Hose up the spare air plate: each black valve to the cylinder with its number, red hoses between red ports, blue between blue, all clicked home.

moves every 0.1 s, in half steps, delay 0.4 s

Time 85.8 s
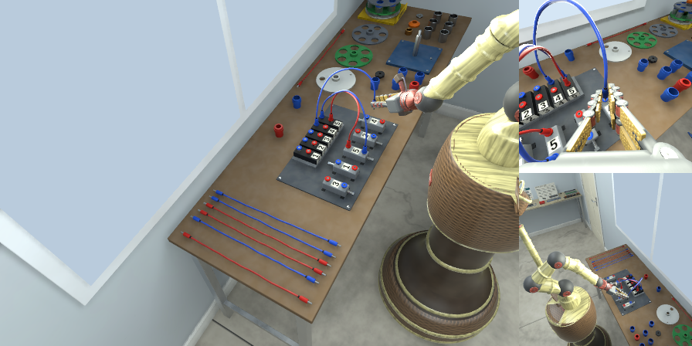C552 R584759523465562570589499545012e655625444

R499512508507500505500
R500504503
hold
hold
hold
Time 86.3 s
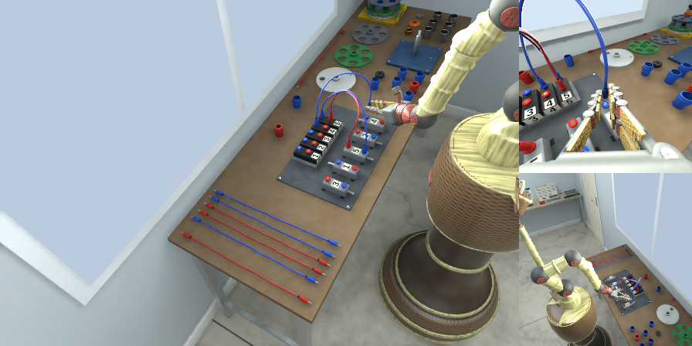C552 R581768528461551577589500545012e635633457

hold
R503498500
hold
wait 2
R505508496503500497500
R505516493505500496500
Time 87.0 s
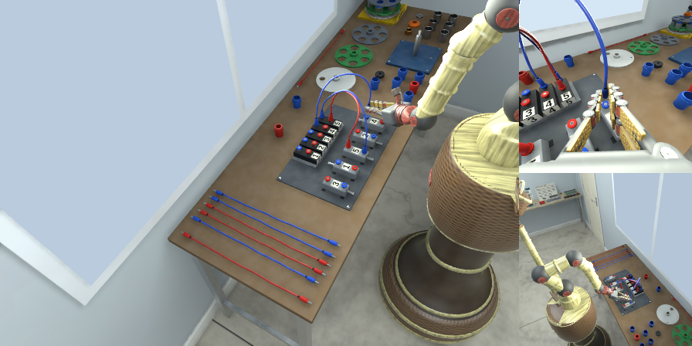C552 R581768528461550577589500545012e633634458

R502518496505500496500
R498512501
R501508504
R501506504
R501508502
R503510500
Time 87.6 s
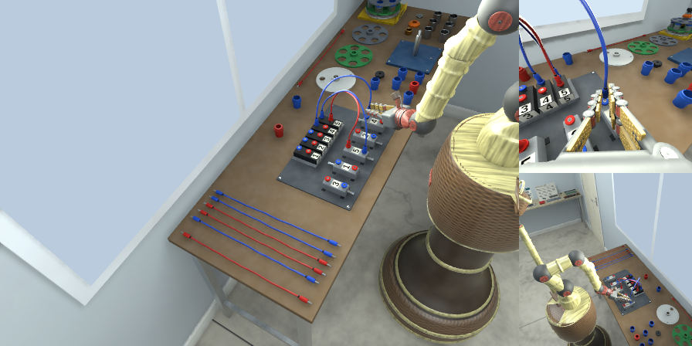C552 R581771527462549578589497545012e629636460

R506516498497500500500
R507520499495500497500
R510530497492500493500
R513538494489500493500
R517544492488500492500
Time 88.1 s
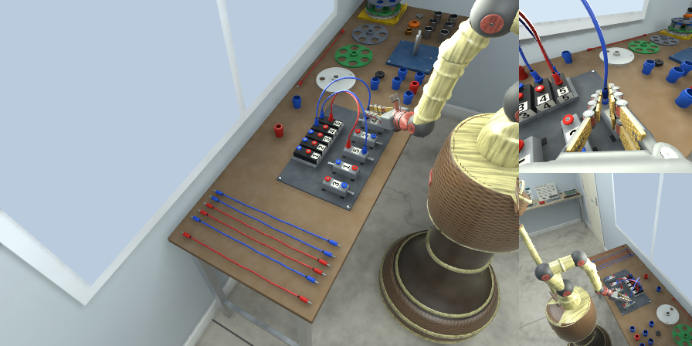C552 R581774528461548579589497545012e626639462

R519548492487500490500
R518542493487500490500
R518538493
R515528496489500493500
R512516498493500495500
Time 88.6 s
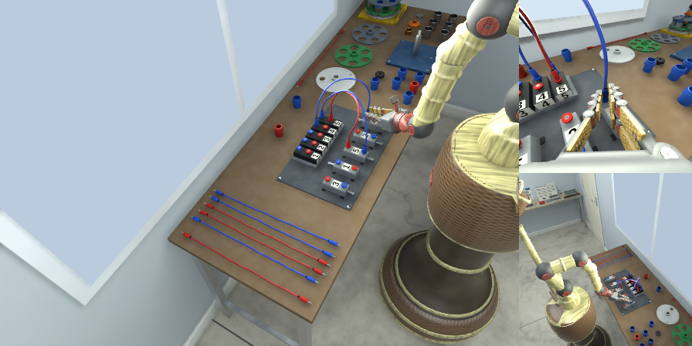C552 R580776528461549578589497546012e625640463

R507504499497500497500
R506494501499502498500
R504492502500502500500
hold
hold
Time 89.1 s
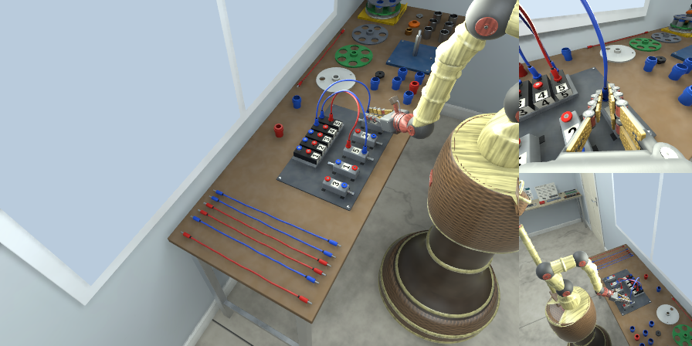C552 R580776528461549578589497546012e625640463

R504496502501500502511e488502507
R504498502
Re482504507
R504498502502502499500
hold
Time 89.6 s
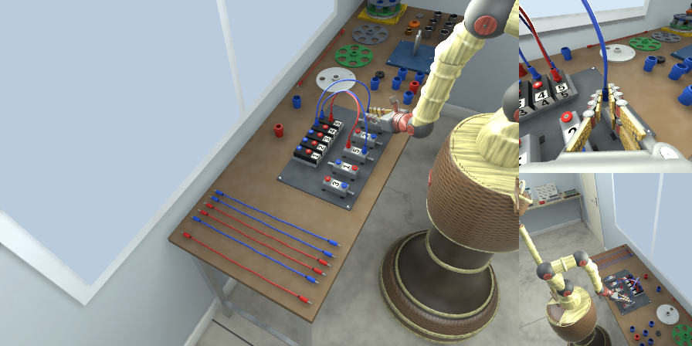C552 R580776528462550578589497546012e625640463

R500496500
R503486495
R508470488
R512452480
R513438472497500500500
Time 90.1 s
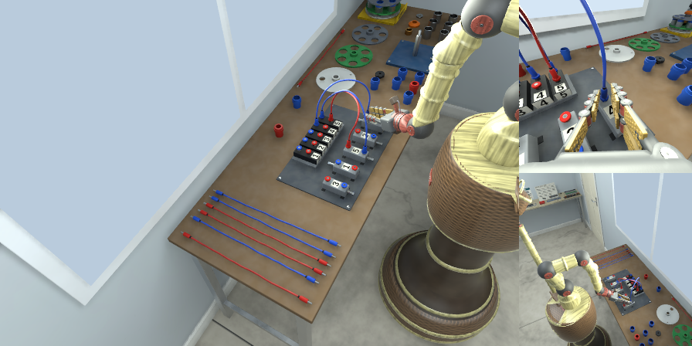C552 R581777528462549578589497545023e623640464

R504416463495498497500
R496398457493496495500
R488384453489496493500
R483380450488496492500
R476378448487496490500
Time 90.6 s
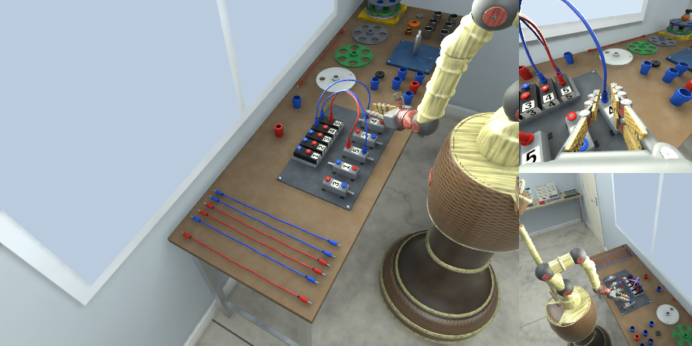C552 R582768524462550578589497546023e627631459

R473384445484494487500
R467394434480494485500
R463408422479494484500
R458428410478492482500
R455448403475490479500
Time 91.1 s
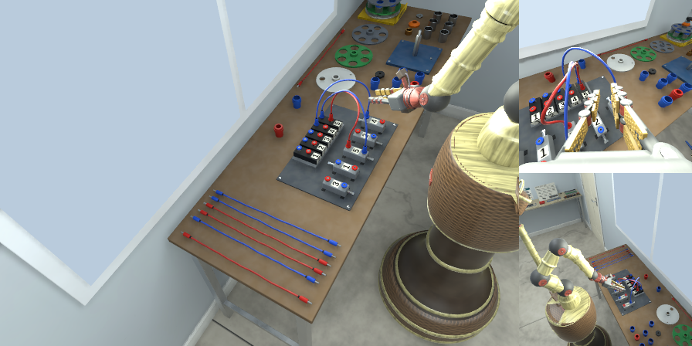C552 R579739511463559572587495549023e647604446

R451468395473490476500
R446482389470490475500e470488498
R444490383470490475500
R444492380470490473500
R444492380472490471500
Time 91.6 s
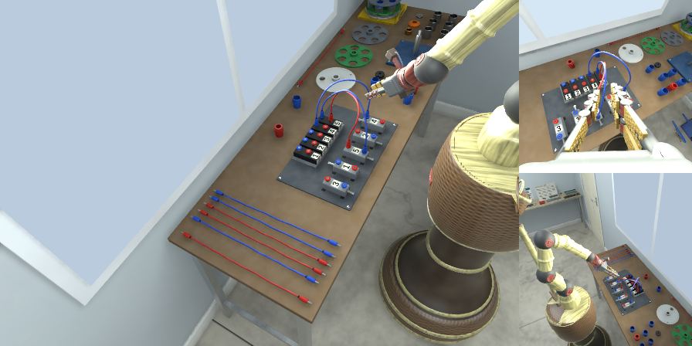C552 R569717490469576557583492555023e658585441

R443494382472490471500
R444494383472490471500
R444494383472490471500
R444496383473492470500
R444496383473492470500
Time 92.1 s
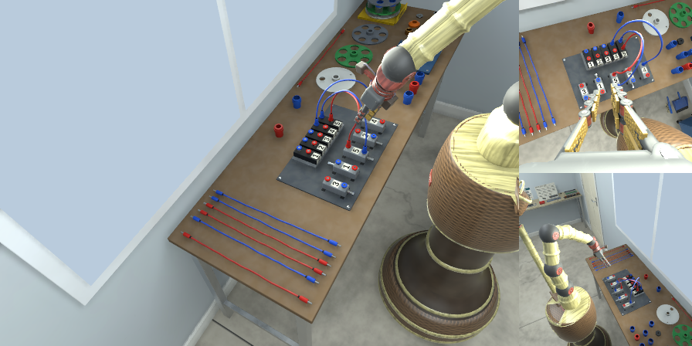C552 R553714457488594532575487565023e640583439

R443504384475492469500
R444514386475492469500
R446536392476494470500
R452556400480496472500
R460578412483496475500
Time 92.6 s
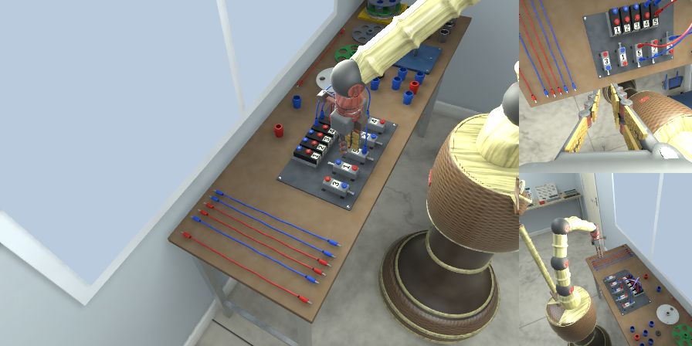C552 R539713429511599513567484572023e620589434

R464594424486496480500
R471608439487498484500
R477616449489498486500
R480620457490498488500
R480622457491500489500
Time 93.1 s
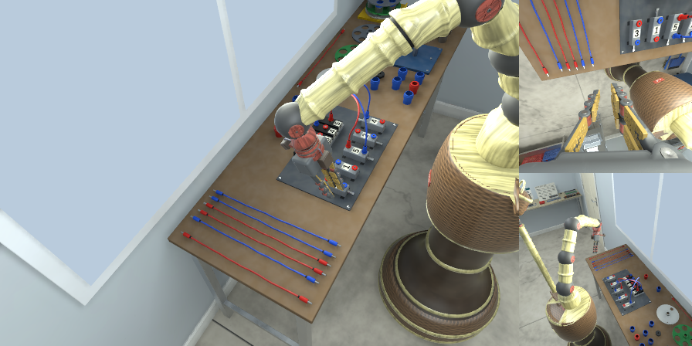C552 R524725402536593497558480579023e589607425

R484612464494500492500
R490598475496500495500
R496578488496500498500
R500558497
R503538503
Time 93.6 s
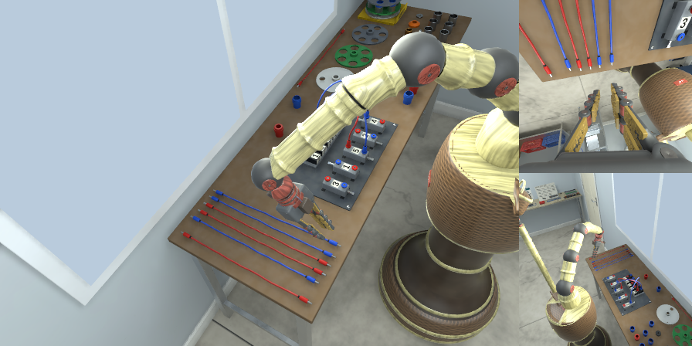C552 R516758387550586490553479582023e565640415

R503524503
R503514500
hold
hold
hold
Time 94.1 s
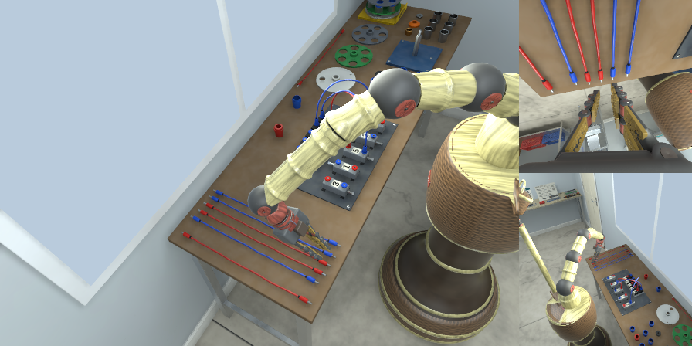C552 R515774384552584488553479582023e560650414

R503496503
hold
hold
R503496503
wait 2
R504508502
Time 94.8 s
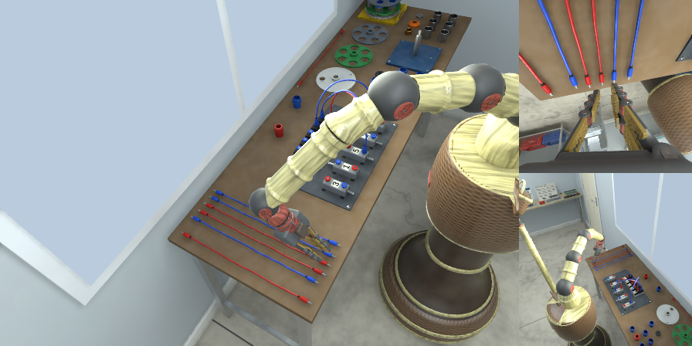C552 R515776384552585488553479582023e560651414

R505522503
R508538504
R507544502
R507540502
R504530502
R504520502
R503512500
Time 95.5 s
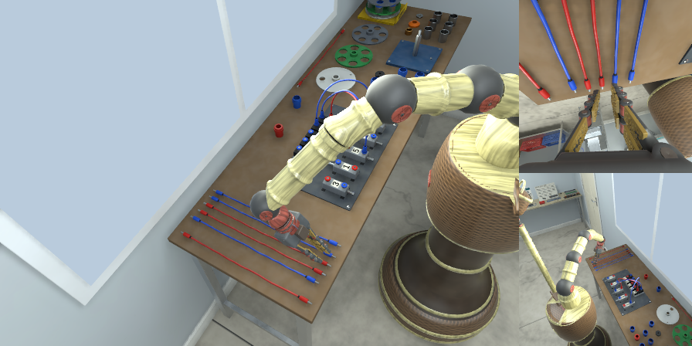C552 R516783385552585488553479582023e558656414

hold
R504500502
hold
hold
hold
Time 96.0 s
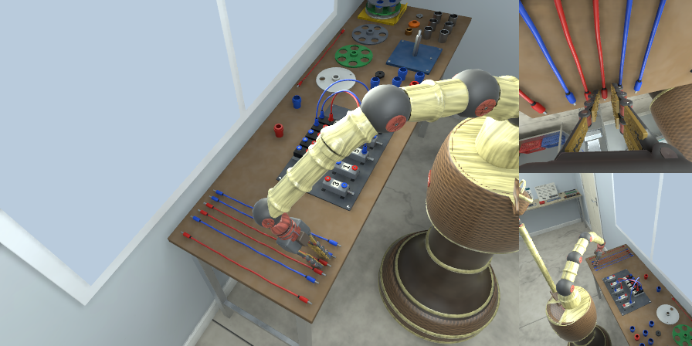C552 R516789385552585488553479582023e557660413

R504500502502500499477
hold
hold
hold
hold
hold
